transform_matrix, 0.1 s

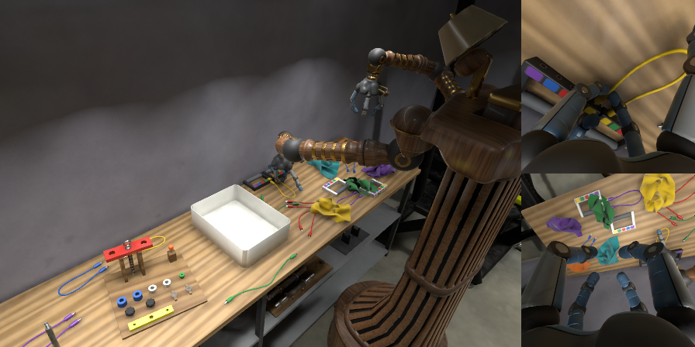R 561 -132 483, 5 -6 -100, 79 61 1, 60, tips 0 -40 179, 40 0 179, 0 39 179, -39 0 179. L 802 178 20, 0 0 -100, -99 -15 0, 163, tips 0 148 155, 9 0 179, 0 -34 132, -13 0 180. Base. Camera -480 1331 1170, 66 -52 -54, -59 -81 5
right matrix: -0.610 0.791 0.053 0.561 0.789 0.612 -0.057 -0.132 -0.077 0.007 -0.997 0.483; gripper: 0.060; thumb: 0.000 -0.040 0.179; index: 0.040 0.000 0.179; middle: 0.000 0.039 0.179; ring: -0.039 0.000 0.179
left matrix: 0.154 -0.988 0.000 0.802 -0.988 -0.154 -0.003 0.178 0.003 0.001 -1.000 0.020; gripper: 0.163; thumb: 0.000 0.148 0.155; index: 0.009 0.000 0.179; middle: 0.000 -0.034 0.132; ring: -0.013 0.000 0.180
base: 0.000 0.000 0.000

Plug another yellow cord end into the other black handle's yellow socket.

right matrix: -0.610 0.791 0.053 0.561 0.789 0.612 -0.057 -0.131 -0.077 0.007 -0.997 0.483; thumb: 0.000 -0.040 0.178; middle: 0.000 0.039 0.178; ring: -0.040 0.000 0.179
left matrix: 0.154 -0.988 0.000 0.808 -0.988 -0.154 -0.003 0.180 0.003 0.001 -1.000 0.020; thumb: 0.000 0.148 0.154; index: -0.007 -0.001 0.169; ring: -0.003 0.000 0.175
